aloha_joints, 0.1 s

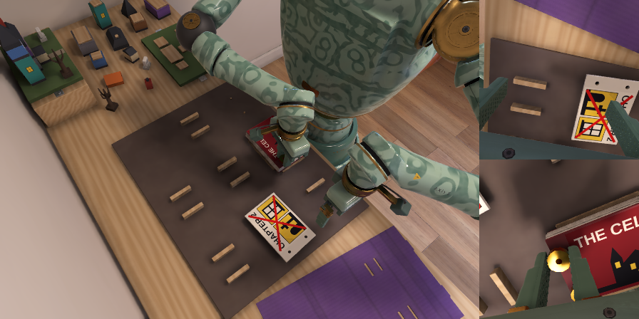R joints 80 -2 -100 99 100 -100 -30, 328 83 60, 2 1 -100, -27 -96 -2, 22. L joints 46 62 -45 131 116 -127 7, 362 280 136, 0 -1 -100, 99 -11 0, 110. Torso joints 314. Base. Camera 717 342 823, -34 -38 -86, -74 67 0
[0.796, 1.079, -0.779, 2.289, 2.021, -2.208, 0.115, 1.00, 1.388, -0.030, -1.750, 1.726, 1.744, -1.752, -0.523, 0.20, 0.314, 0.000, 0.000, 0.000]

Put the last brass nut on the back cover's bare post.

[0.803, 1.081, -0.780, 2.291, 2.028, -2.211, 0.119, 1.00, 1.401, -0.037, -1.776, 1.715, 1.760, -1.725, -0.037, 0.12, 0.313, 0.000, 0.000, 0.000]
